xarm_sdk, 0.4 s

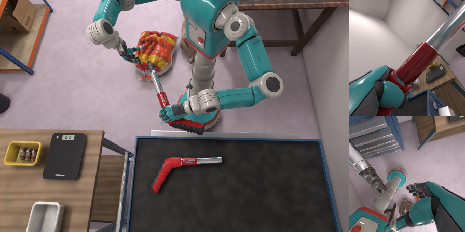R 328 -42 1110, -81 38 -45, 41 -19 -89, 63, tips 10 -8 81, 14 69 82, 3 70 82, -9 70 80, -19 69 67. L 420 173 1075, 44 -39 -81, -76 32 -57, 0, tips 9 -27 78, 12 -34 79, 3 -34 79, -7 -30 75, -18 -44 71. Camera 516 388 1685, -18 -28 -94, -73 68 -6
right.set_servo_cartesian([327.9, -41.8, 1110.3, -117.0, 0.0, 64.7])
right.set_gripper_position(850)
right.move_thumb(9.6, -7.9, 81.2)
right.move_index(13.9, 69.4, 81.9)
right.move_middle(2.9, 70.0, 82.5)
right.move_ring(-8.7, 70.5, 80.0)
right.move_little(-18.5, 68.9, 67.4)
left.set_servo_cartesian([420.4, 173.2, 1075.0, -144.8, -9.0, -118.9])
left.set_gripper_position(0)
left.move_thumb(9.4, -27.2, 78.2)
left.move_index(12.4, -34.1, 79.4)
left.move_middle(2.7, -34.0, 78.5)
left.move_ring(-7.1, -29.9, 75.3)
left.move_little(-18.4, -43.7, 71.1)

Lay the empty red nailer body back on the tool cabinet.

right.set_servo_cartesian([325.0, -125.0, 1131.3, -117.0, 0.1, 64.8])
right.move_thumb(9.5, -8.4, 80.8)
right.move_index(14.1, 68.7, 82.5)
right.move_middle(3.0, 69.9, 82.5)
right.move_ring(-8.7, 70.6, 80.0)
right.move_little(-18.5, 69.0, 67.4)
left.set_servo_cartesian([410.1, 254.4, 1070.2, -148.4, -10.4, -102.5])
left.move_thumb(13.4, -49.2, 65.9)
left.move_index(13.3, -22.7, 74.1)
left.move_little(-18.8, -44.3, 71.1)
